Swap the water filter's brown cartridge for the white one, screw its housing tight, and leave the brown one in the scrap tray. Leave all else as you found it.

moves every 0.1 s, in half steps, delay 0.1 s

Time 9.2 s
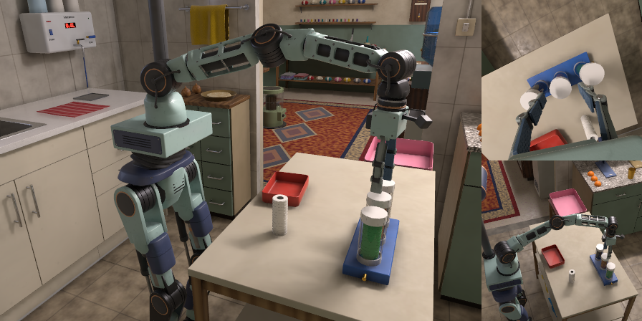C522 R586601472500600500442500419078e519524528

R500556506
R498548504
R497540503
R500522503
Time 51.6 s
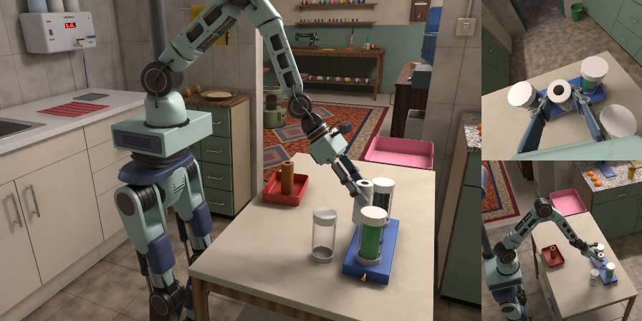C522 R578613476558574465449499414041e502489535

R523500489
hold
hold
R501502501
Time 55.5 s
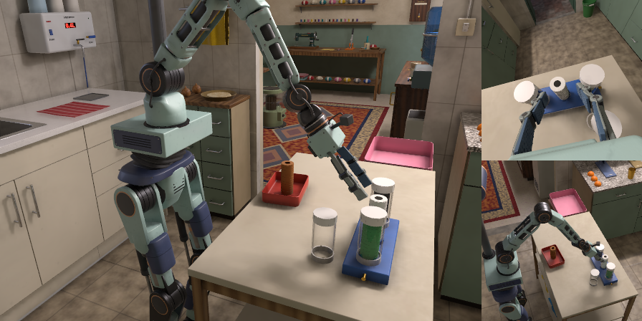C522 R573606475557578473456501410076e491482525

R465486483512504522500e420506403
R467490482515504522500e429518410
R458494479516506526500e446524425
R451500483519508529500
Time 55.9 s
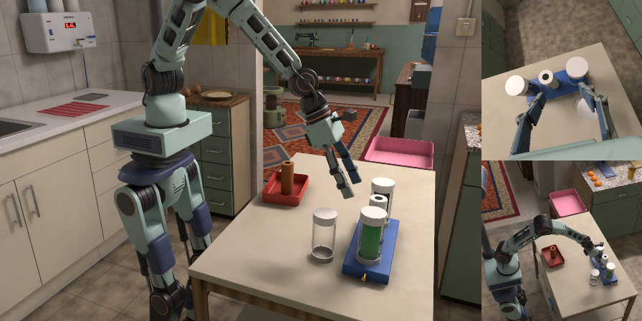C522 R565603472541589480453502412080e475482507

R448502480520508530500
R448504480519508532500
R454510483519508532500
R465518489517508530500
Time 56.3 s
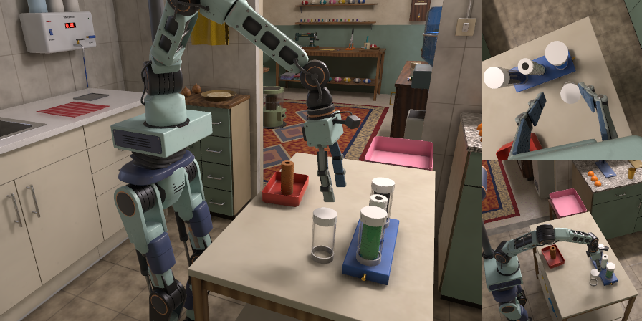C522 R554603467518598491447502415080e469488496

R478524494513506526500
R490524498508504520500
R496516498
R500506500500502503500
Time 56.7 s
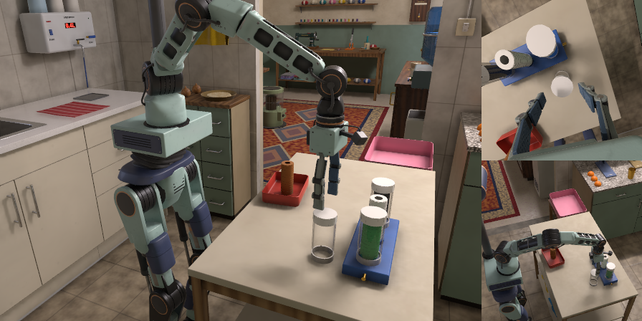C522 R550608466501600500444500417080e475496492

hold
R500500500500500500500
hold
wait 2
R500518500
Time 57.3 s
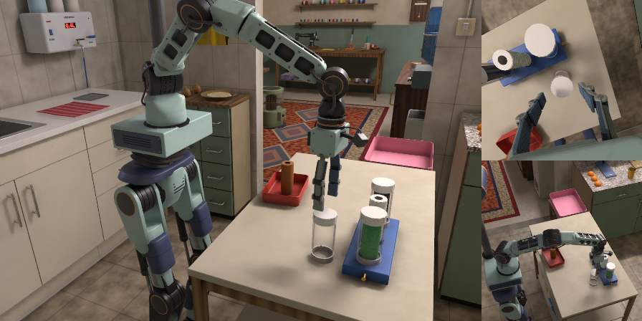C522 R550608466500600500443500418080e476497492

R500538500
R500552500
R500554500
R499548501
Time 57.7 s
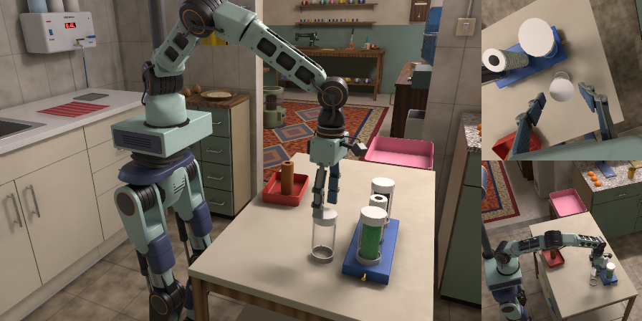C522 R549615466500600500443500418080e478500490

R499538501
R500520500
hold
R500500500
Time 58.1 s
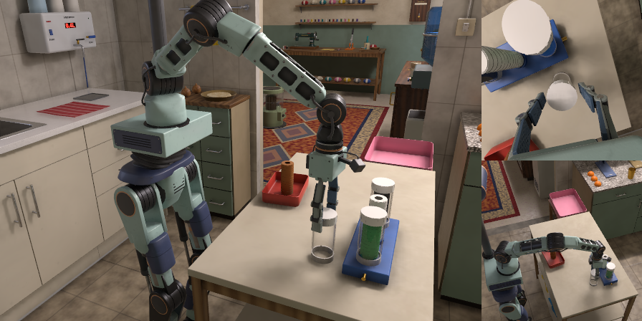C522 R549624466500600500443500418080e480505489

R500500500500500500460
R500500500500500500460
R500500500500500500460
R500500500500500500460
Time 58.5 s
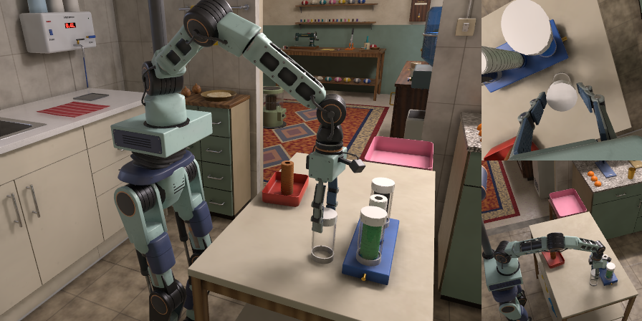C522 R549624466500600500443500418073e480505489

R500500500500500500460
R500500500500500500490
R500500500500500500490
R500500500500500500490
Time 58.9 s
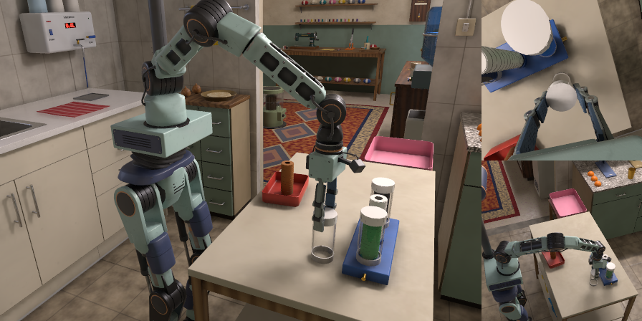C522 R549624466500600500443500418057e480505489

hold
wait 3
R500472500
R500440500
R500412500
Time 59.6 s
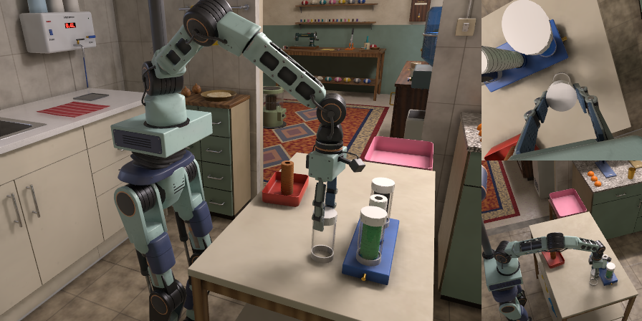C522 R549622466500600500443500418057e479503489

R500398500
R510394502
R523398504
R546408509500502500500
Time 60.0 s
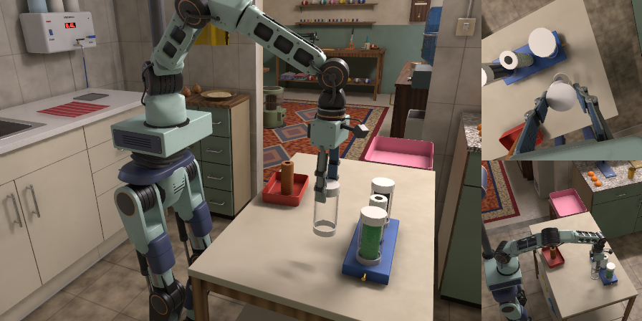C522 R550603466500600500443500418057e475494494

R566422512
R583440515
R594456516
R600466516500502500500
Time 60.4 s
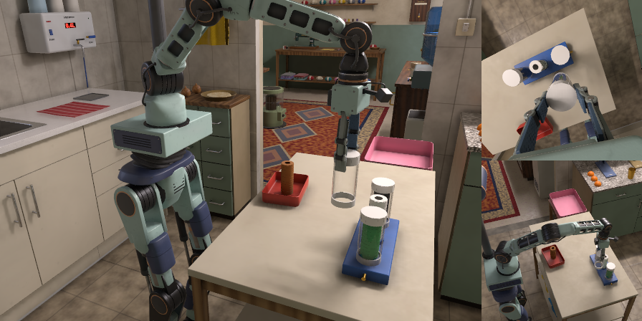C522 R563583469500600500443500418057e482495498

R593472514
R570494511
R545518507
R521518502
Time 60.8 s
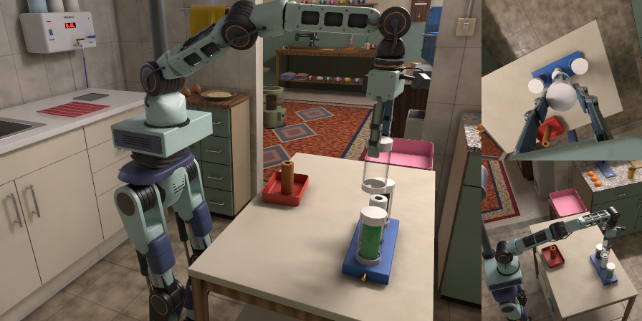C522 R581577472499600501442500418057e501510505

hold
R500498497
hold
hold
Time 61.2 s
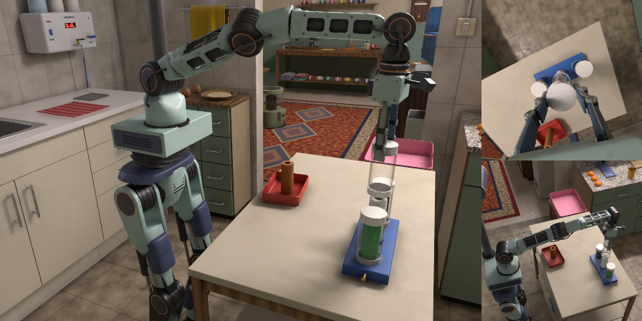C522 R585580473500600500442500418057e503513506

hold
hold
R501516501
R503532503
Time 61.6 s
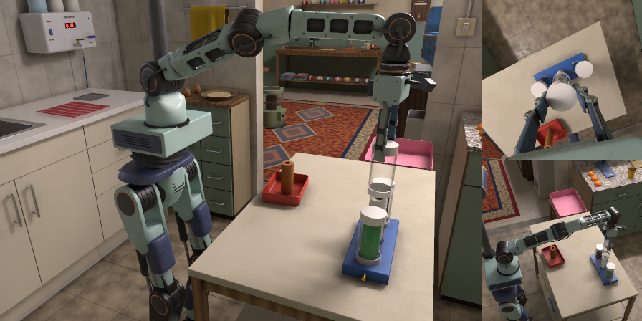C522 R585581473500600500442500418057e503513506

R503544503500498500500
R500548500500494500500
R499560499500488500500
R500570500500486500500
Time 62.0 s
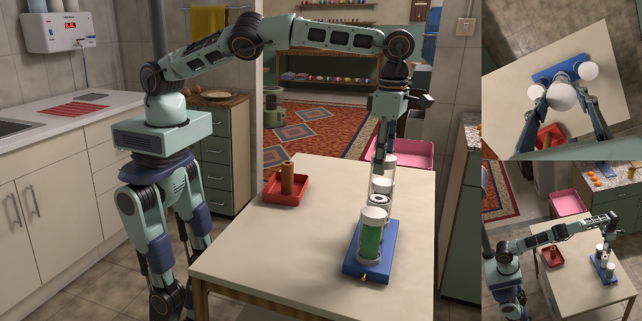C522 R585591473500600500445500417057e503515504

R501574501500486500500
R501570501500486500500
R500558500499486499500
R500546500499490499500
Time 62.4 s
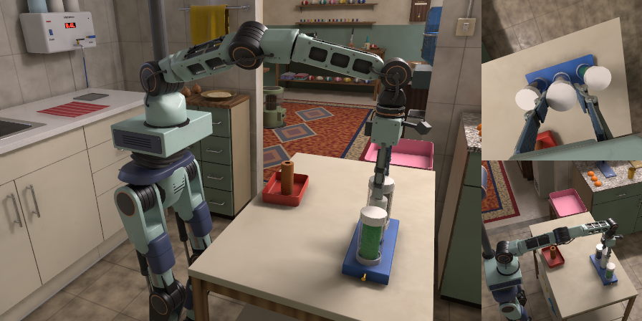C522 R585607473499600500454500411057e504520502

R500522500
hold
hold
hold
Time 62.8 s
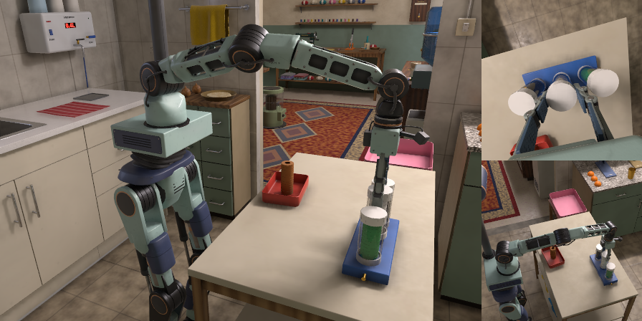C522 R585611473500600500457500410057e504522501

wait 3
R499506501
R497514503
R499518501
R500514500
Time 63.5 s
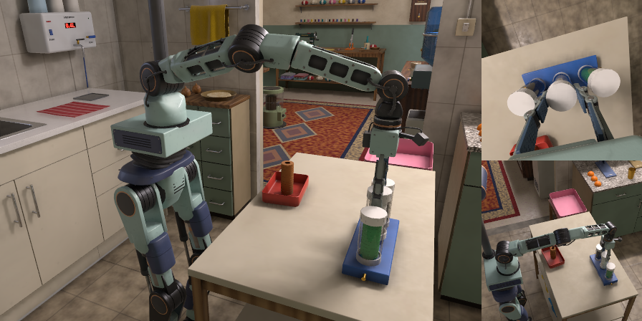C522 R585613474500600500457500410057e504522501

R500508500
R501506501500498500500
hold
hold
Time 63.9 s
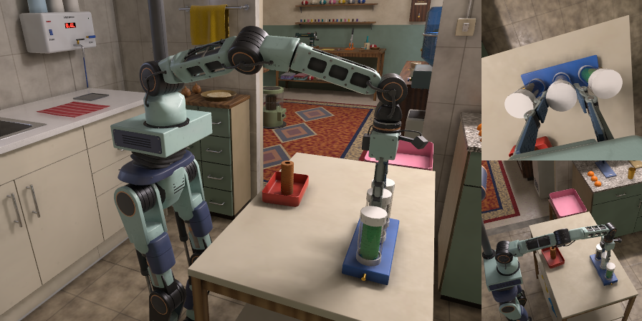C522 R585614473500600500457500410057e504523501

hold
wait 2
R500506503500516500500
R500506503500536500500
R500506503500568500500
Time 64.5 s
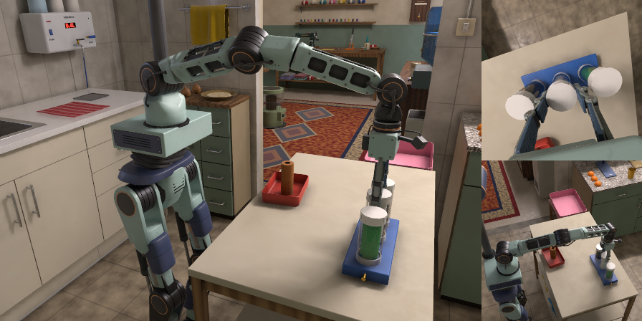C522 R585614473500600500450500414057e504523501

R501506501500594500500
R501506501500606500500
R499506501500610500500
R499506501499610499500e504494504
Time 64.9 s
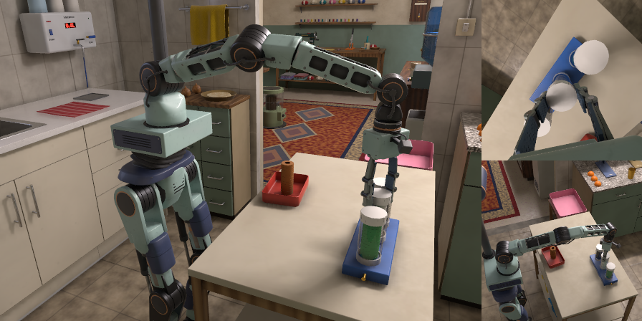C522 R585614474500600500410500457057e505522503

R499506501499610499500
R497506500499610499500
R497506500499608499500
R497506500499610499500
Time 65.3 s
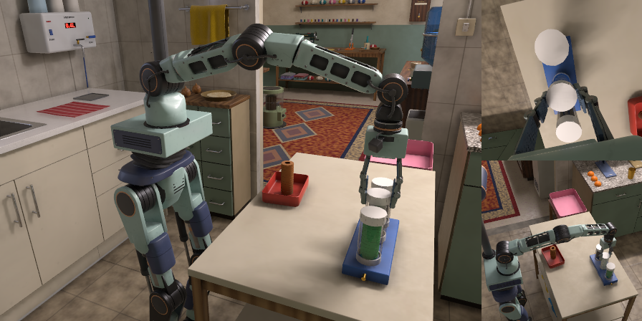C522 R586614474500600500411500546057e507521505

R497506500499610499500
R496506501499610499500
R496506501499612499500
R496506501499608501500
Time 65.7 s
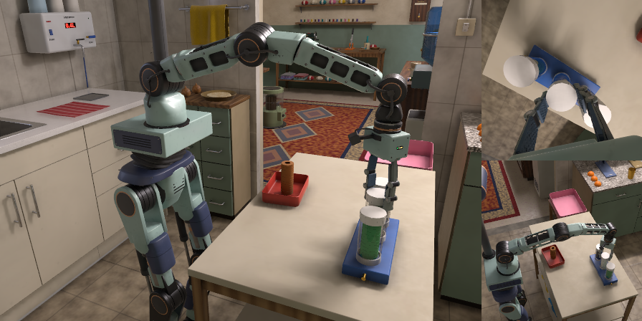C522 R586614473501600501474500597057e508520508

R496506501499608501500
R494506503499610501500
R494504503499610501500
R496504504499610501500
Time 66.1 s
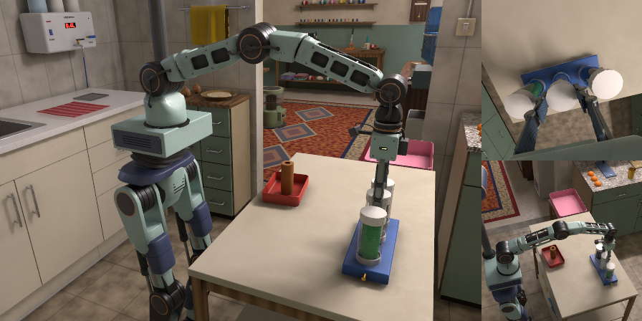C522 R586614473501600501553499585057e509519510

R496504504499608501500
R494504505499610501500
R496504504500610503500
R497504506501608501500
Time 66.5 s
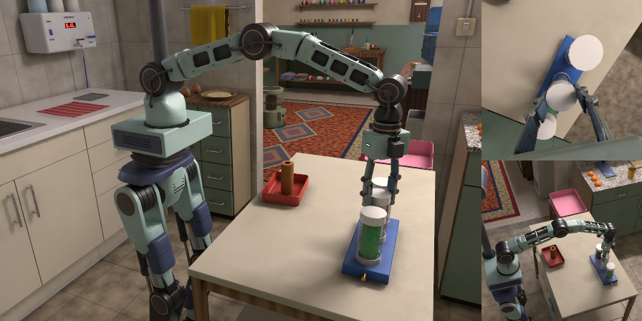C522 R585615473501600500598499519057e511519514

R496504507500610500500
R497504506500608500500
R497504506500608500500
R497504506500610500500
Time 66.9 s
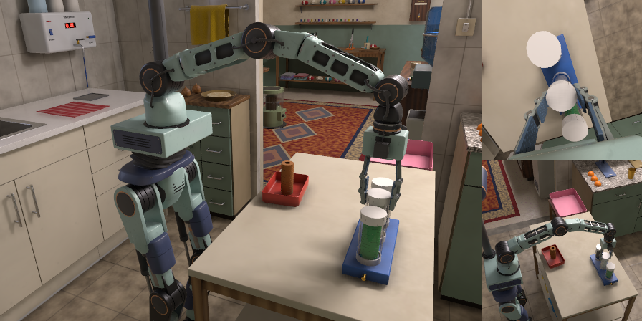C522 R585615473500600500581500441057e513519517

R498504504500610500500
R498504504500610500500
R498504504500610500500
R498504504500610500500
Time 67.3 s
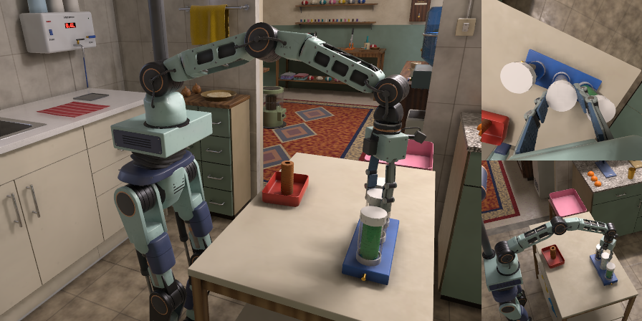C522 R585615473500600500522500402057e515520520

R500502503500606500500
R497504503500576500500
R496504501500548500516e517514533
R499504501500526500500e521522540
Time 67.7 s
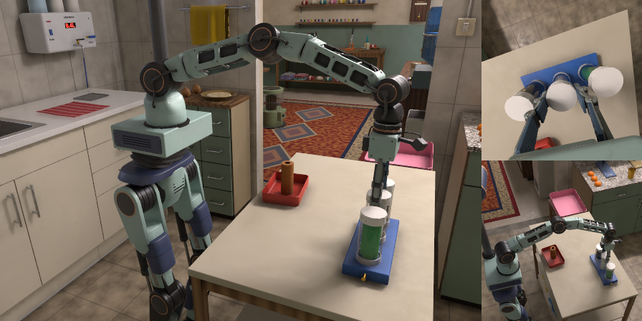C522 R585615473500600501448501414057e516521522

R499502501
R500498500499502499500
hold
hold
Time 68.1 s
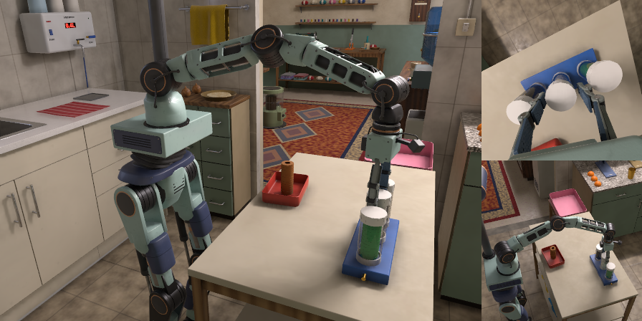C522 R585615473500600500442500419073e519524528

R503500500500496500500
R501500499500468500500
R500500500501436501500
R500498500500412500500
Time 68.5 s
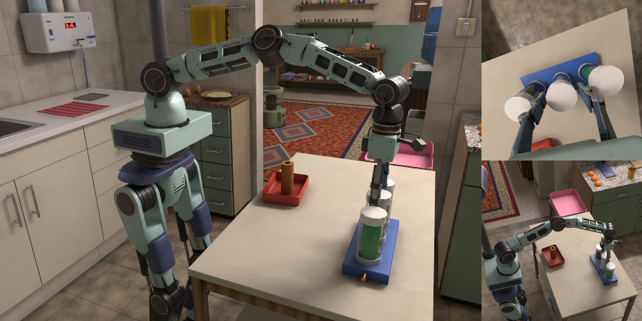C522 R585615473500600500456500410073e519524527

R500498500500398500500
R500498500500392500500
R500502500500390500500
R499500499500390500500
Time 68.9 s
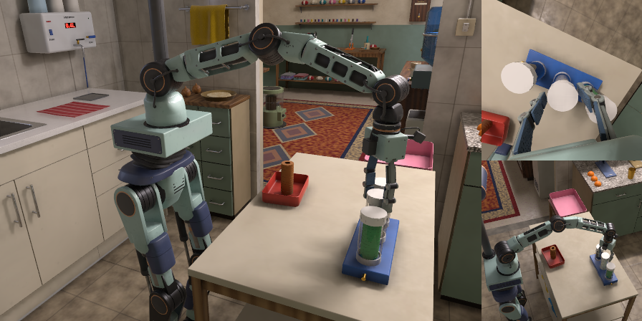C522 R585615473500600500531500405073e518522525

R500498500500390500500
R500498500500392500500
R500500500500392503500
R500502500500390503500
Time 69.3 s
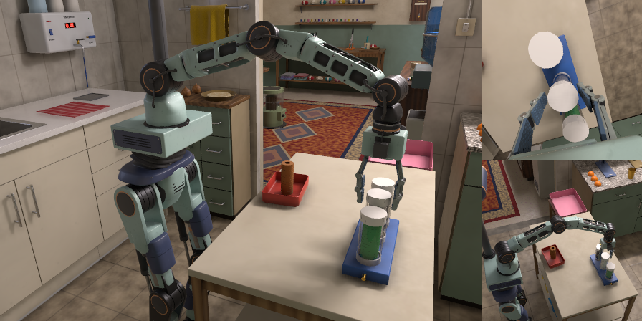C522 R585615473500600500591500460073e516520522

R500502500500390500500
R500498500501390499500
R500498500501390501500
R500500500501392501500
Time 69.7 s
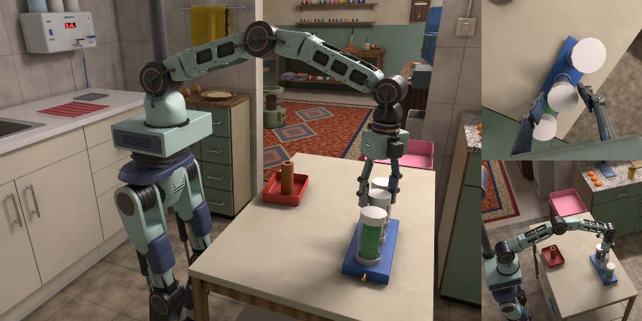C522 R585615473500600500591500541073e514519519

R500500500500390500500
R499498499500390500500
R500498500500392500500
R500502500500392500500
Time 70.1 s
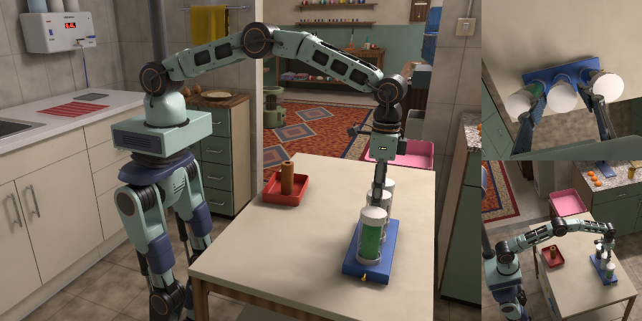C522 R585615473500600500531500595073e512519516

R500500500500392500500e497500491
R500500500500390503500
R501500501500390503500
R500500500500390500500
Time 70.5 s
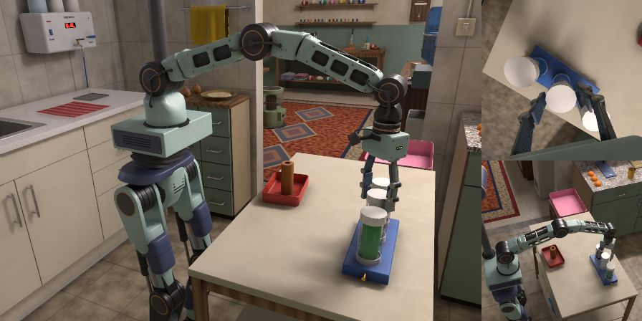C522 R585615474500600500450500587073e511519514

R499498499500392500500
R500498500500390500500
R500502500501390501500
R500502500501392501500
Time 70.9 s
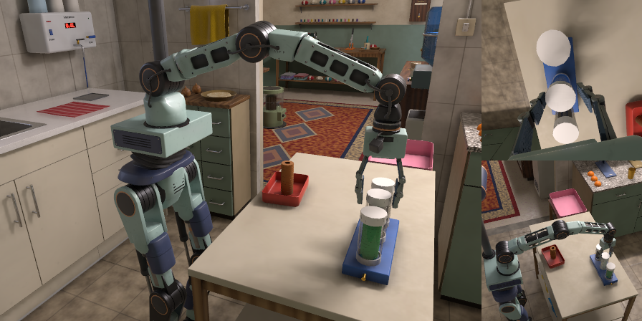C522 R585614473500600500402500522073e509519510

R500500500500390500500
R500498500500390500500
R500498500500392500500
R500500500500404500500
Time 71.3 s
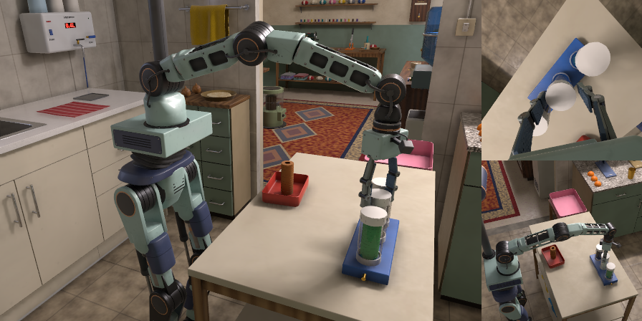C522 R585614473500600500418500443073e508520507

R500500500500422500500
R500500500501456501500
R500502500501486501500
R500502500500498500500
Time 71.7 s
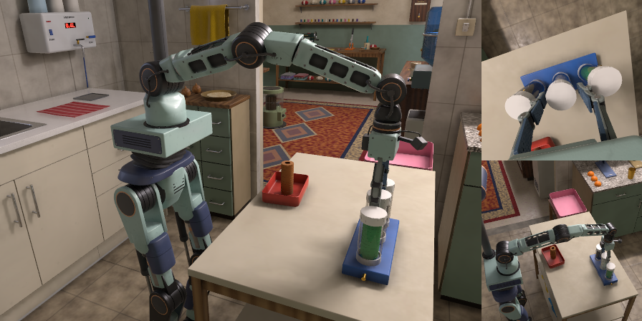C522 R585614473500600500452500412073e506520505

R500500500499500499460
R500498500500500500460
R500500500500502500460
R501502501500502500460
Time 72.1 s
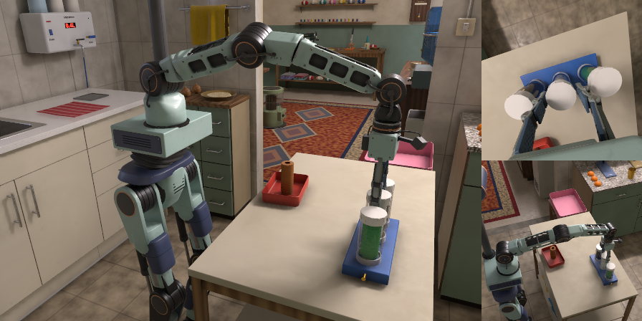C522 R585614473500600500453500412060e506520505

R500500500500500500490
R500500500500500500490
R500500500500500500490
hold
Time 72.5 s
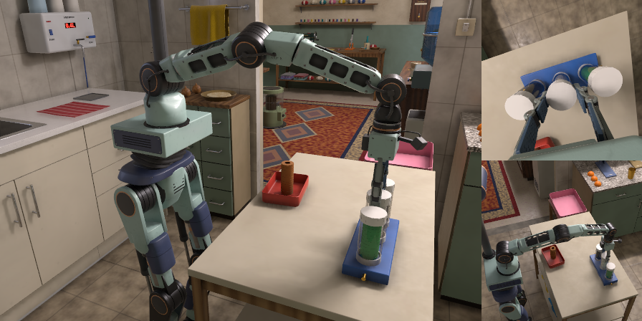C522 R585614474500600500453500412057e506520505

hold
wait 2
R500500500500534500500
R500500500500572500500
R499502499500594500500
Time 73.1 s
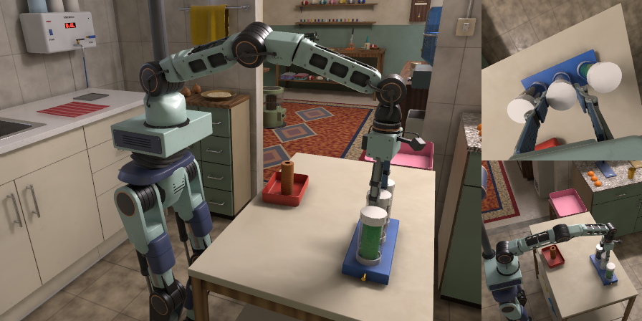C522 R585614474500600500438500422057e507520506

R499502499500604500500
R499502499499608499500
R497502497499608499500
R497502497499610499500
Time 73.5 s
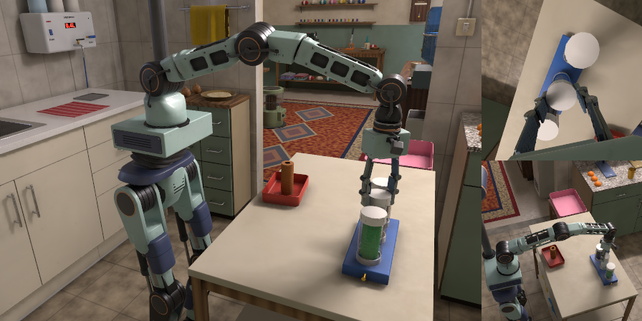C522 R585615474500600500401500489057e508520508

R496502496499610499500
R494502497499612499500
R494502497499610499500
R494502497500608500500
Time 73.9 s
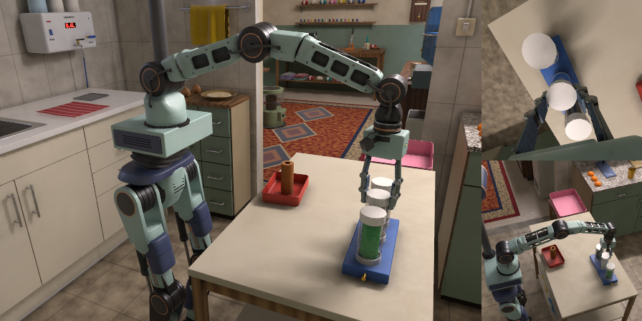C522 R586615474501600500425500566057e510519511

R494502497499612501500
R493504498499610501500
R493502498499610501500
R493504498499608501500
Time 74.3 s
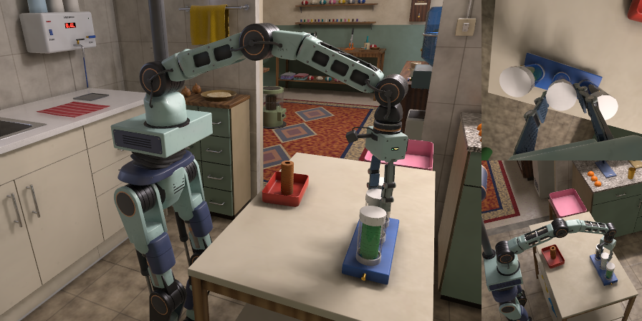C522 R586615473501600500498500600057e511519514

R493504498499610501500
R493504501499610501500
R493504501500610503500
R494504503500610503500
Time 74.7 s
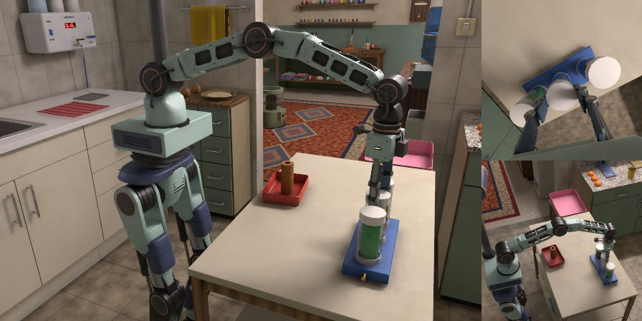C522 R585615473501600501573498568057e513519517

R494504503500610503500
R494504505500610503500
R494504505499610501500
R494504505499610501500
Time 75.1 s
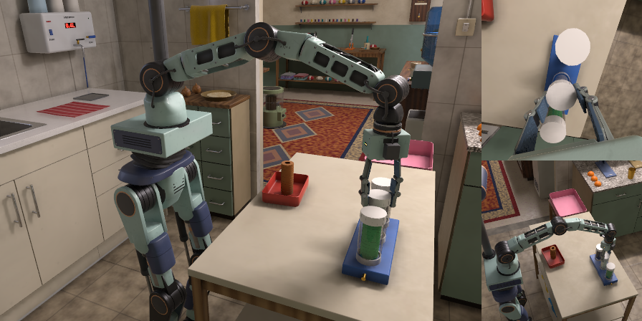C522 R585615473501600501600499492057e515520519

R496504504500610503500
R497504506500610503500
R497504506499610501500
R498504504499610501500
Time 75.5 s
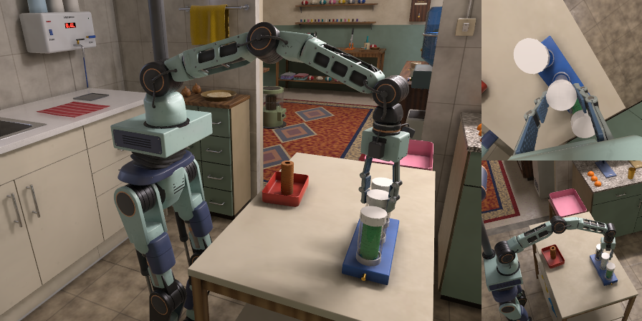C522 R585615473501600500561500421057e516521522

R497504503500610500500
R499504501500610500500e511512517
R499504501500604500500
R499504501500578500500
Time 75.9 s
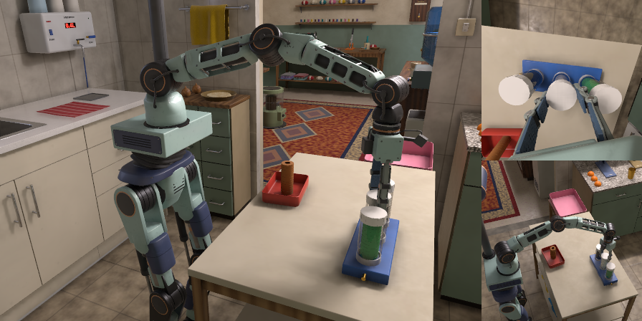C522 R585615473500600500482500402057e518523526

R499504499500552500500
R499504499500542500500
R496504498500540500516e512516519
R499504499500526500500
